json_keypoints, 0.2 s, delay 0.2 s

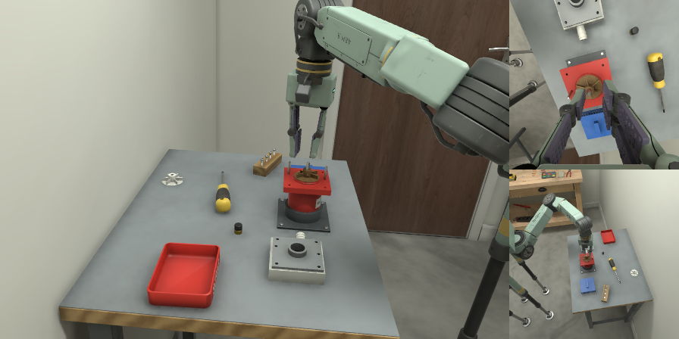R 621 -133 165, 1 0 -100, 91 -41 1, 25. Base. Camera 804 616 473, -10 -90 -43, -99 9 4
{"arm": {"points": [619.8, -133.5, 284.8, 600.5, -123.6, 164.6, 641.7, -142.4, 165.0]}, "base": [0.0, 0.0, 0.000]}

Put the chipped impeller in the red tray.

{"arm": {"points": [609.2, -137.9, 246.7, 588.7, -128.6, 126.7, 629.9, -147.3, 126.7]}, "base": [-0.1, 0.1, 0.000]}
